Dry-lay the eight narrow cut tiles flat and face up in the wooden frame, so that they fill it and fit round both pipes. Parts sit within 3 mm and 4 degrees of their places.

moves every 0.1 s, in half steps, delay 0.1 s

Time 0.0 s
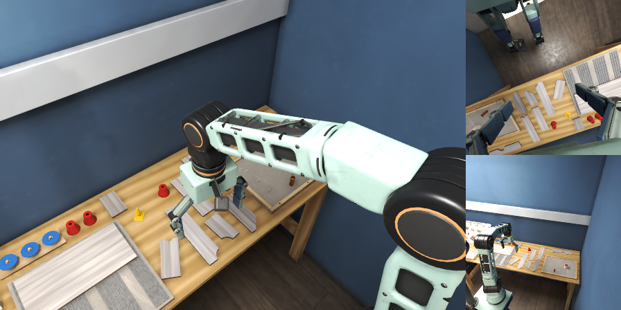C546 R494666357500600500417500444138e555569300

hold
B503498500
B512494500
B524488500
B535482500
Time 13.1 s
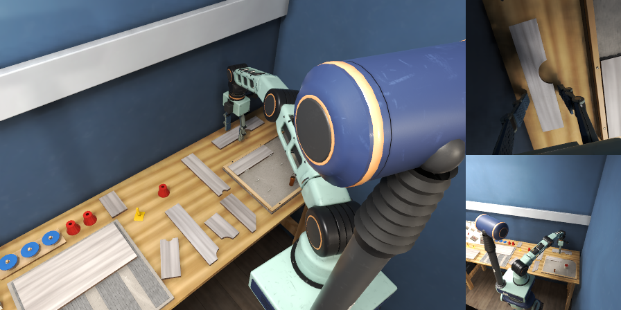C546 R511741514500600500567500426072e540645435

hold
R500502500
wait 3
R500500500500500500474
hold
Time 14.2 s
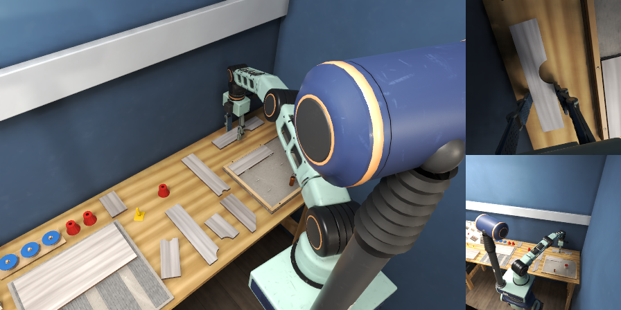C546 R511741514500600500567500426057e540645435

hold
hold
R500480500
R500458500
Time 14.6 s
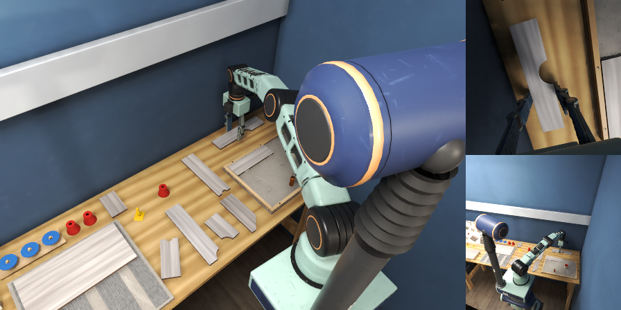C546 R511741513500600500567500426056e540645435

R500428500
R506412496
R530418481
R559440462
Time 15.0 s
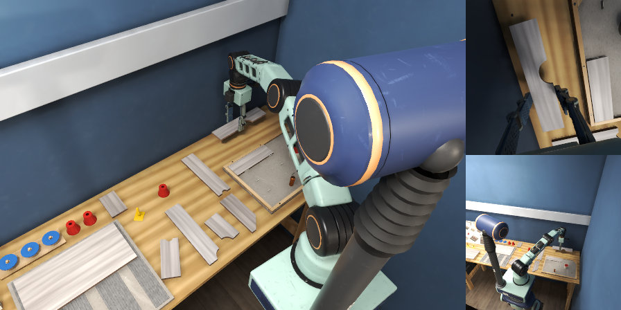C546 R512725513500600501567500426056e541636433

R578464450
R586480446498502499500
R586492444
R586498444
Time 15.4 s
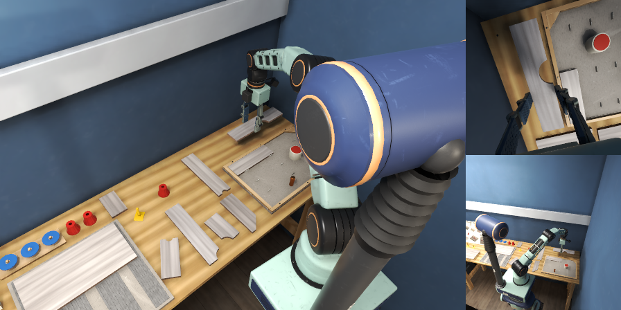C546 R529719502500600501566501425056e553614426

R587500442499502497500
R586504444
R581516446
R570532453
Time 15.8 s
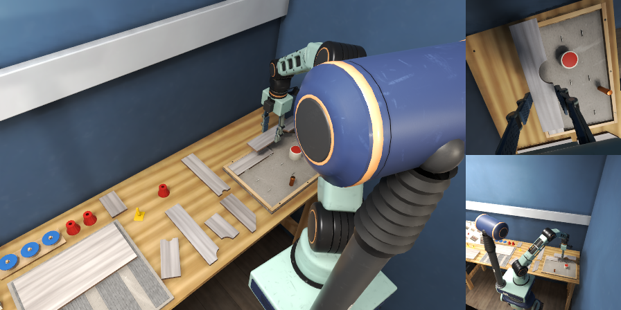C546 R548720489500600501566500425056e563602419

R544550471
R516556491
R500548500
R497532501
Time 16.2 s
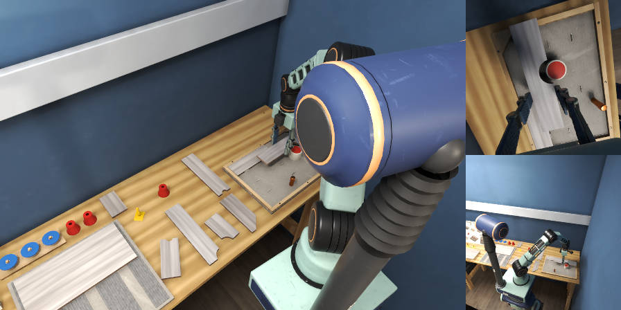C546 R556731484501600499566499425056e568602419

R500512500
hold
hold
hold
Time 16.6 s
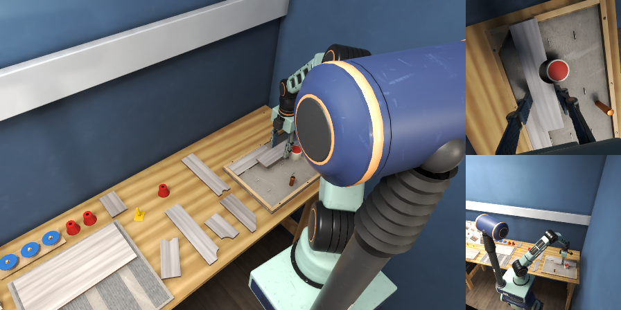C546 R556734484501600500566499425056e568605421

R505500493
R511502487500502500500
R511504487
R508506490
R504506495
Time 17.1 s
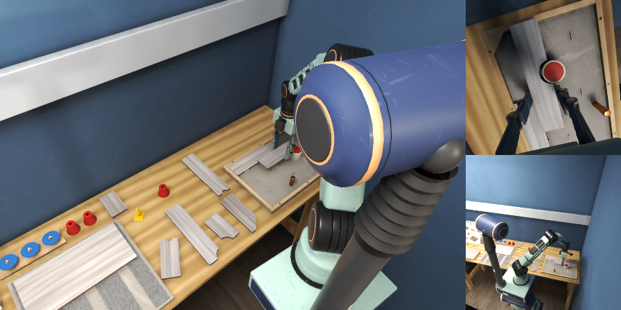C546 R557735482500600500565499424056e569604420

R501506498
R500506500
R499504502
R500500500
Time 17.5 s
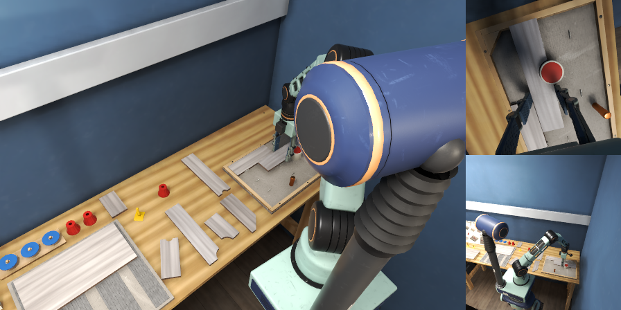C546 R558736481501600499565499424056e569605421

hold
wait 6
R501500498500500500516
hold
hold
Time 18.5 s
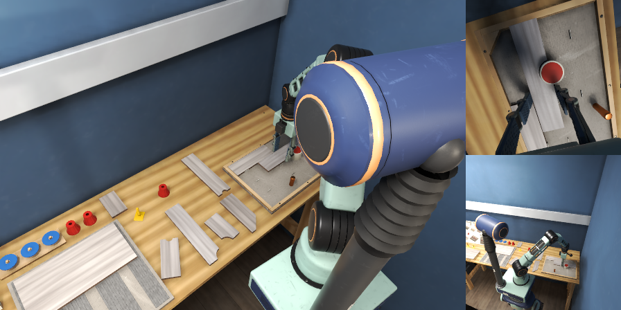C546 R558737481500600500565499424056e569605421

hold
hold
R500500500
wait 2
R500480500
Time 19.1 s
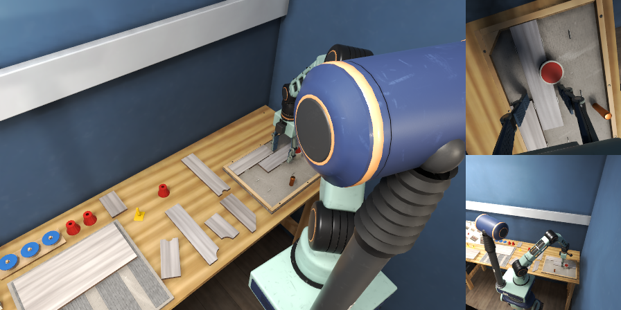C546 R558737481501600500565499424072e569605421

R498458499
R493438491500506500500
R485432476500516500500
R469448450500532500500
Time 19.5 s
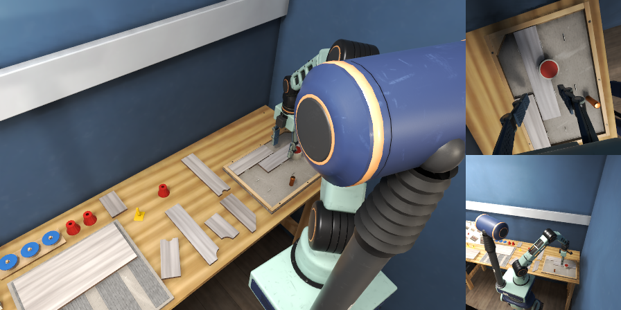C546 R557726480501600500562500422072e569600417

R454474426500548500500
R447490417498558499500
R448496415498558499500
R446498414498558499500
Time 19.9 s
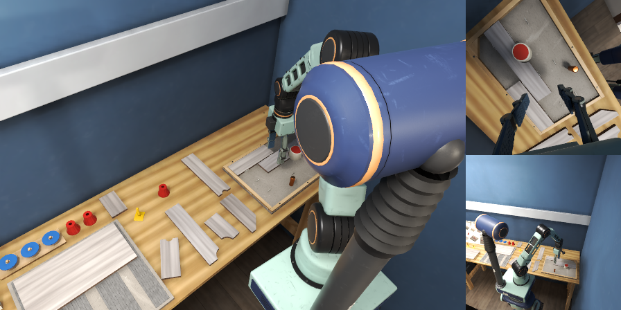C546 R547721464501600500530500405072e561589406

R445500412499560502500
R447500413499558502500
R448500415497558501500
R445500412498560499500
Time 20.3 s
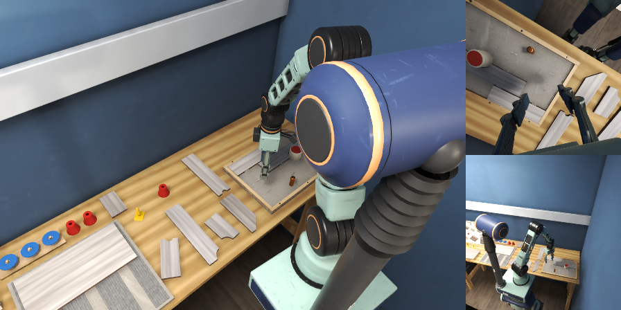C546 R535721445500600501485501401072e552582395

R446502414498558499500
R446508414497558501500
R449514418497556501500
R457524431499546502500
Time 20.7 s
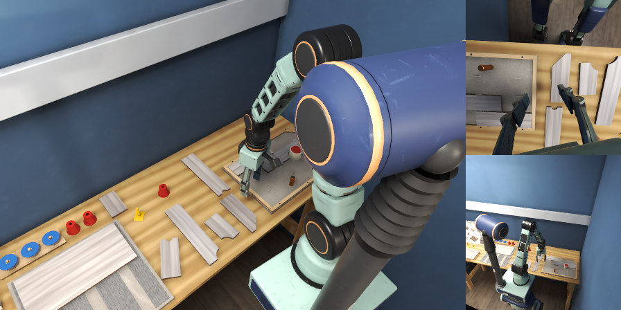C546 R523722426500600500444500417072e544578385

R467532450500534500500
R482532472498520499500
R493526489
R499514497499502502500
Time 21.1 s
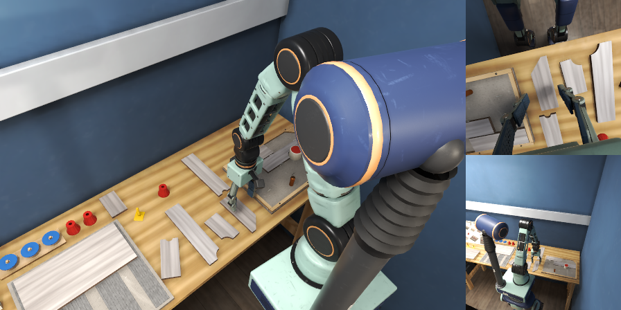C546 R517728417501600500427501432072e536579383

hold
hold
hold
R500516500
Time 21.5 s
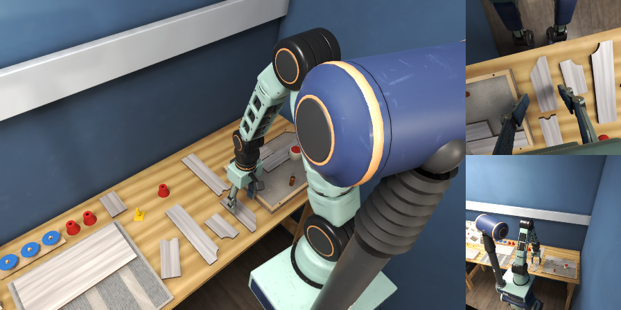C546 R517729417500600500427500432072e535580385

R498534499
R497542501
R497542501
R500534500
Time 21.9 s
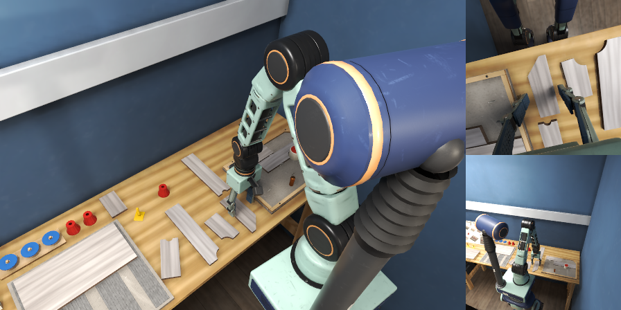C546 R517738417500600500427500432072e531585392

R500522500
R501510498
hold
R500500500
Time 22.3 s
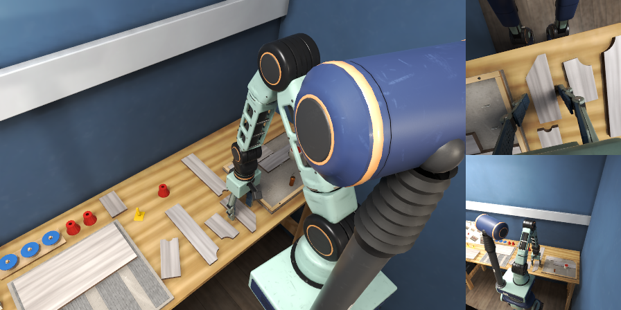C546 R517741417500600500427500432072e530587394

hold
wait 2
R500500500500500500474
hold
hold
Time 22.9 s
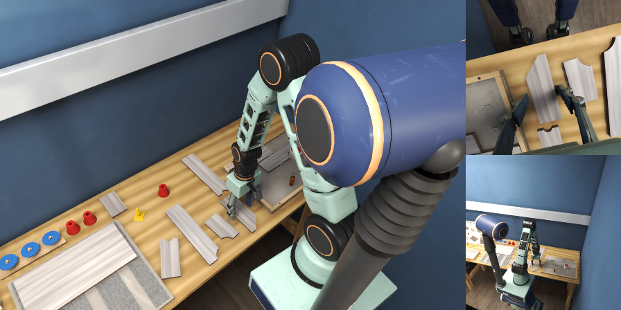C546 R517741417500600500427500432072e530587394

hold
hold
hold
hold
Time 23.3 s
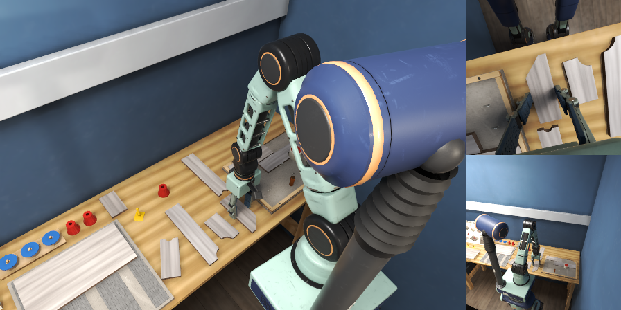C546 R517741417500600500427500432056e530587394

hold
hold
hold
R500480500
R500458500
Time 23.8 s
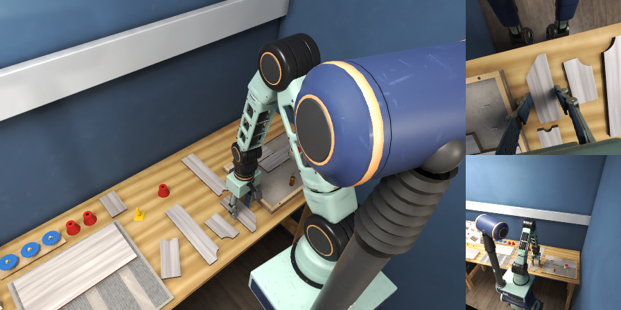C546 R517740417500600500427500432056e530587394

R502432501
R504418506500498500500
R516424533500484500500e542466456
R531442562500468500500
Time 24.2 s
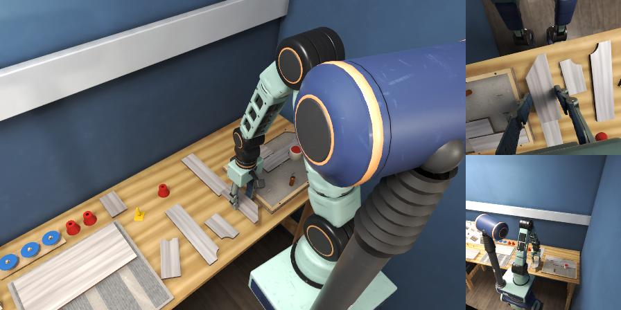C546 R517725418500600500428500430056e536579383

R541468581498460499500
R544484590501456498500
R545496593501454498500
R547498594502454501500
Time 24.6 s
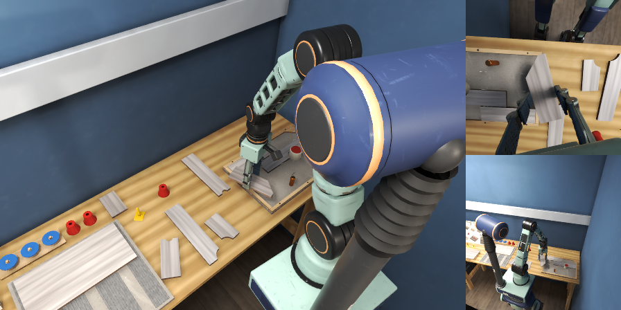C546 R526719436500600499454500411056e544578386

R546500591502454501500
R546498591502454501500
R546500591502454501500
R548500592503454499500
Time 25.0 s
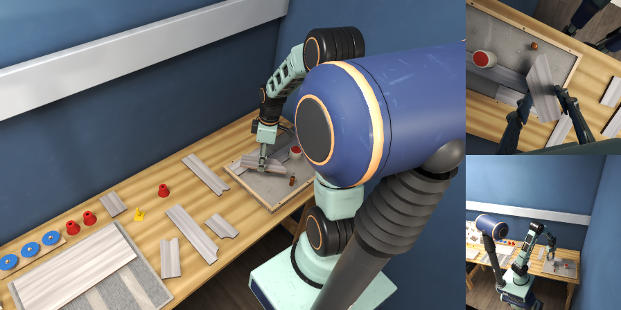C546 R537719456500600499487499401056e551583398

R546500591503454499500
R544498590502454501500
R546498591500454500500
R546500591502454501500
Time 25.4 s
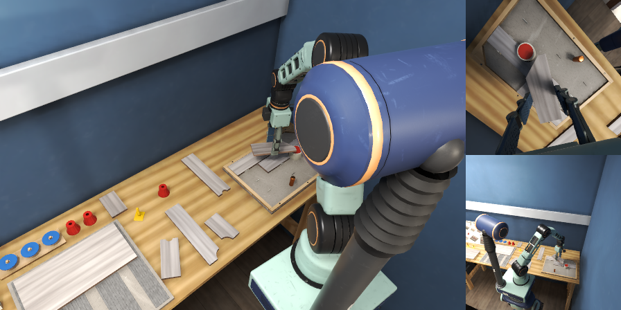C546 R547719476500600499523499403056e558591409

R546502591502454501500
R545506588503456499500
R541520585503458499500
R537536575502462501500
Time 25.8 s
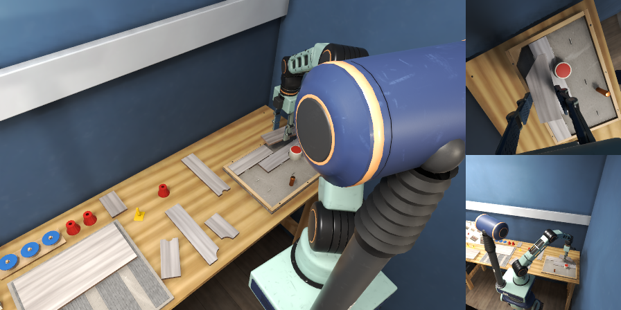C546 R557720496501600499555499416056e566604420

R524550545502478501500
R507558515
R497548501
R496530499
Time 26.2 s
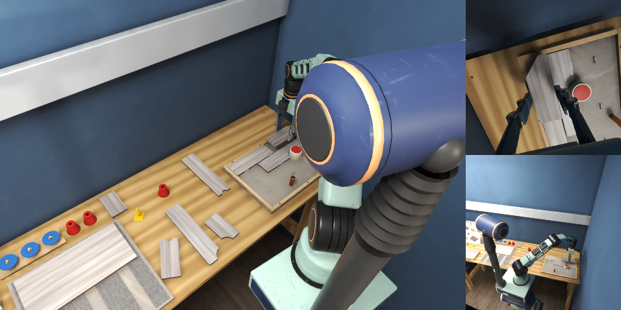C546 R561731504500600499566499425056e569618429

R498514499
R500502500
hold
hold
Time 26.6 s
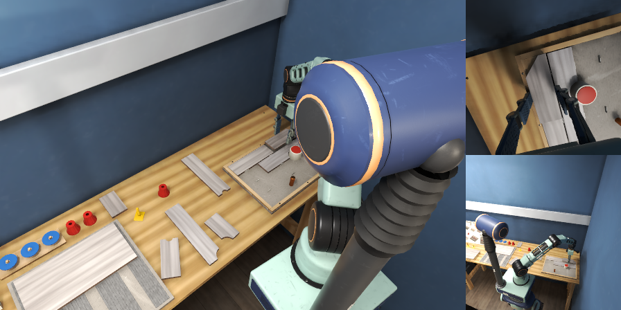C546 R561734504500600500565499424056e569619430

R500502500
R500506500
R500508500
R500508500
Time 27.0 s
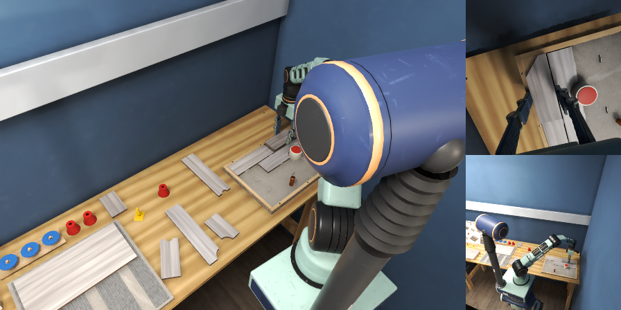C546 R561735504500600499565499424056e569620430

R500506500
R501504498
hold
R500500500
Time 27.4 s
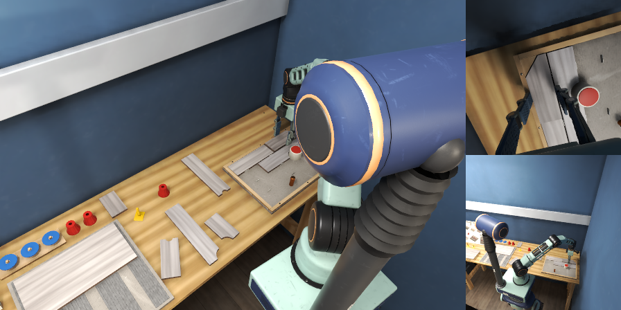C546 R561736504500600499565499424056e569620430

hold
hold
R500500500500500500516
hold
hold
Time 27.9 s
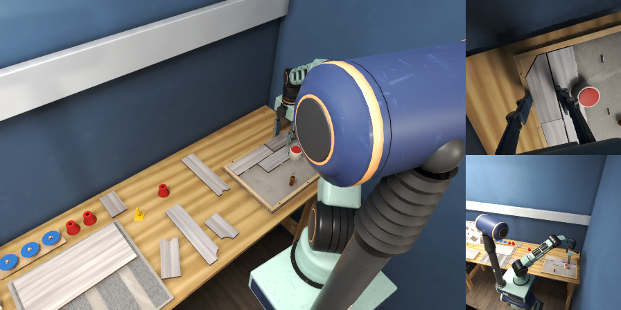C546 R561737504500600499565499424061e569621430

hold
hold
hold
R500480500
R498458499
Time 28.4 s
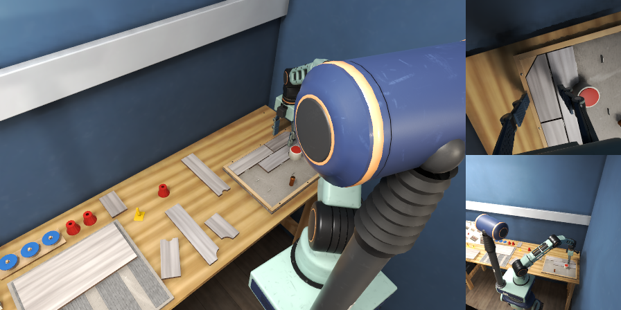C546 R561737504500600499565499424072e569621430

R488438491500506500500
R474432484500516500500
R448448468500530500500
R422474452500544500500
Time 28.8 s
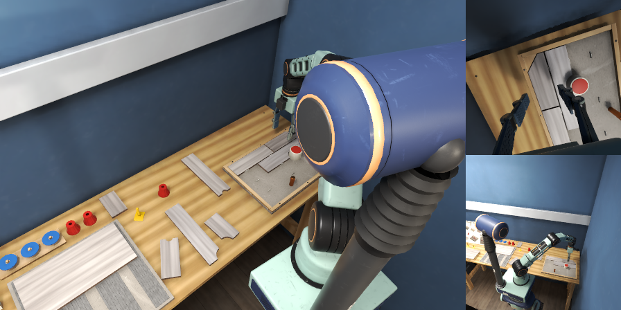C546 R558725502500600500561500421072e568613426

R411490446498550499500
R411496446498552499500
R412500445500552500500
R412500445499550502500
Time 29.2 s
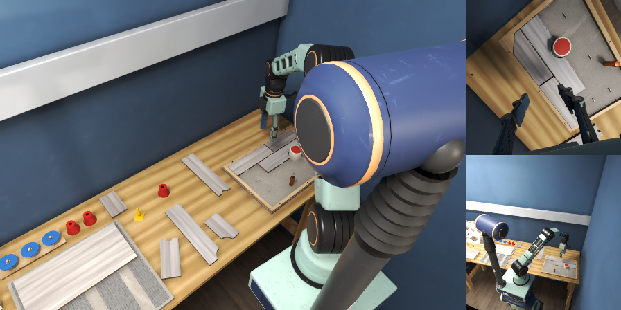C546 R540721492501600500529500404072e556603420

R409498446497552501500e436480470
R413500447498552499500
R409500446500552500500
R412500445500552500500
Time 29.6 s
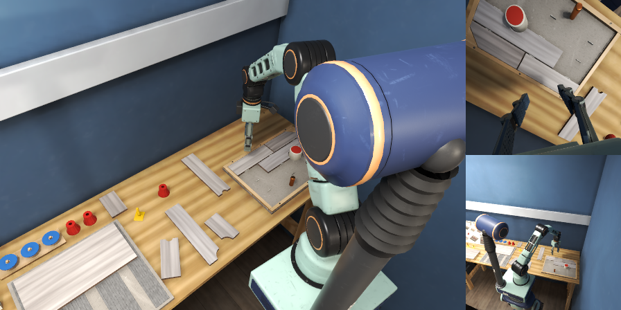C546 R521721480500600500490500400072e543598413

R410500444497552501500
R411502446497550501500
R413508447500550500500
R417514448500550500500
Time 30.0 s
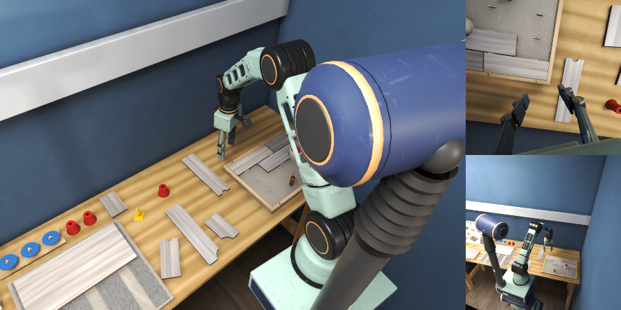C546 R501721468500600500453500412072e530596406

R428524457500542500500
R450532469500528500500
R473532482499516502500
R488526493499508502500
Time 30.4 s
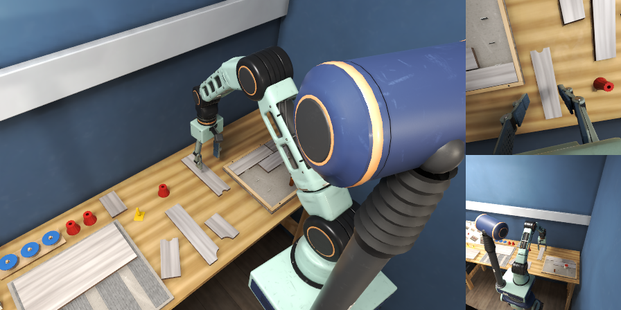C546 R486726459501600500428500431072e519599401

R496516499
hold
hold
hold
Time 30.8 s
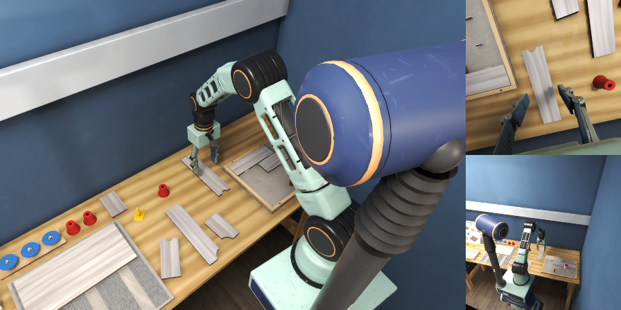C546 R484730458500600500426500433072e517601402

R502516501
R499532502
R499542502
R500540500
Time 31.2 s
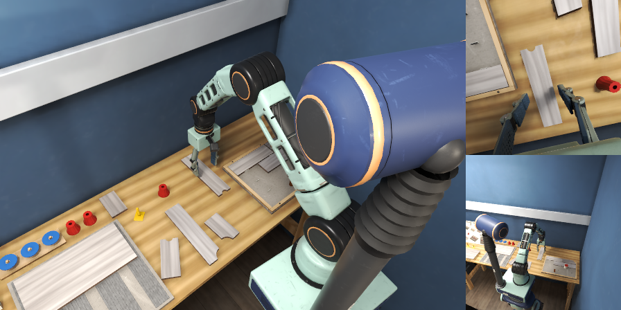C546 R484734458500600500426500433072e517603403

R502532501
R502520501
R500510500
hold
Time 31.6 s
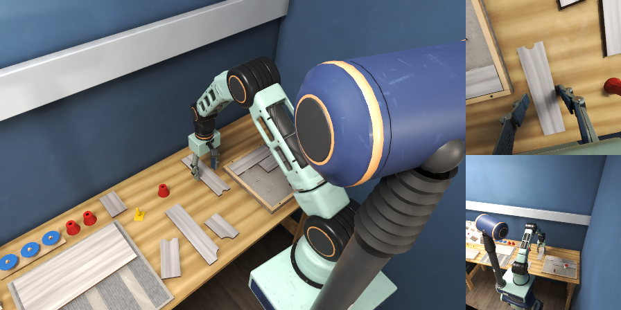C546 R484741458500600500426500433072e515607406

hold
hold
R500500500500500500474
hold
hold
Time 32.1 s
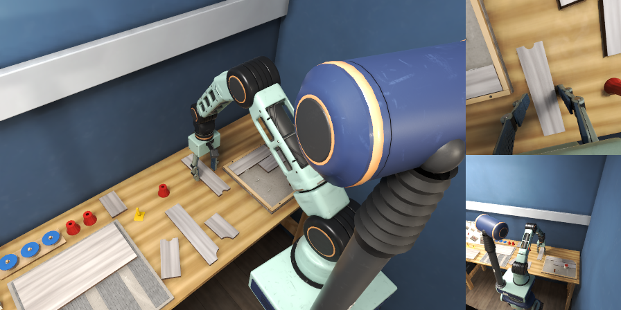C546 R484741458500600500426500433068e515607406

hold
hold
hold
hold
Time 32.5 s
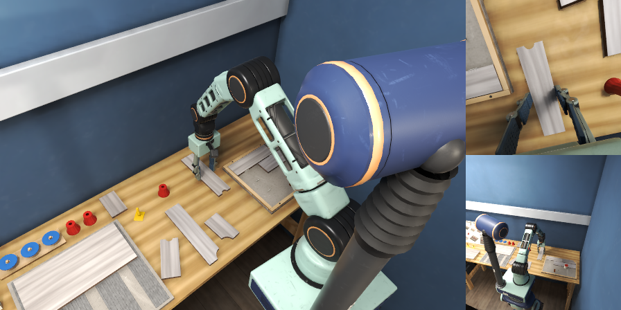C546 R484741458500600500426500433056e515607406

hold
R500480500
R500456500
R502426501
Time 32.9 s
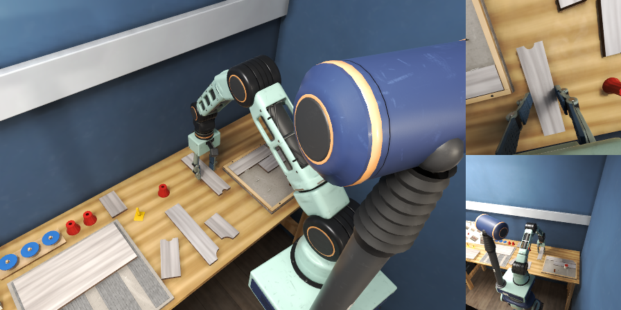C546 R484738458500600500426500433056e515606406

R511412500500504500500
R541422504500518500500
R576444508500534500500
R600468511498544499500
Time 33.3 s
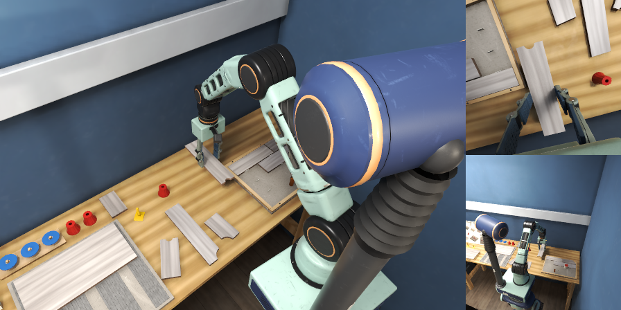C546 R490722458500600500420500440056e521596400

R605486510498546499500
R607496511499546497500
R609498512501546498500
R607498511500546500500
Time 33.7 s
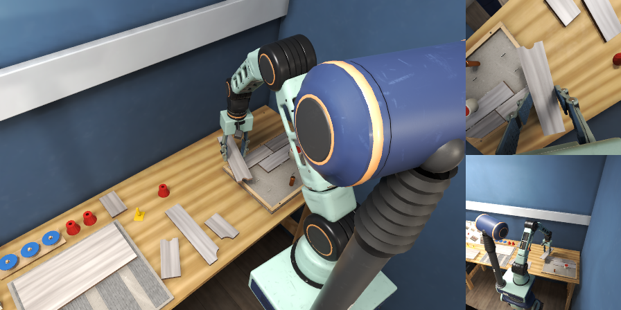C546 R513719460500600500404500472056e530590398

R605498508500546500500
R607498509499546497500
R607498511499548497500e523498508
R607498511501546498500e524500511
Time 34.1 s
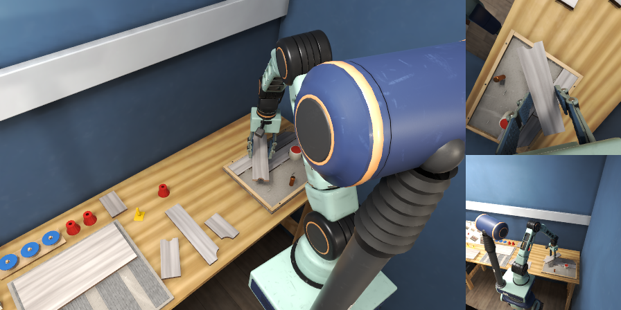C546 R537719463500600500400500508056e537588399

R607500509500546500500e529502515
R609498510500548500500
R607498511501546498500
R607500511501546498500
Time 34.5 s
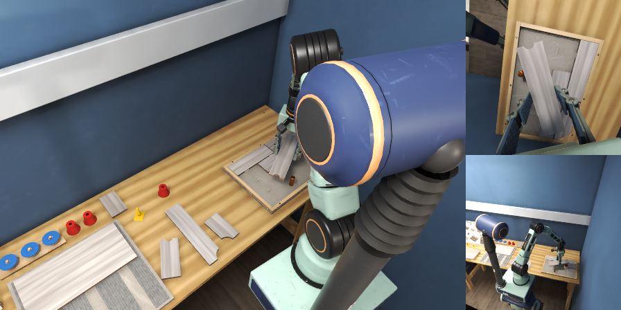C546 R560719465500600500409500542056e544588403

R607504509501546498500
R601516509501544498500
R592530510501540498500
R557550506500524500500
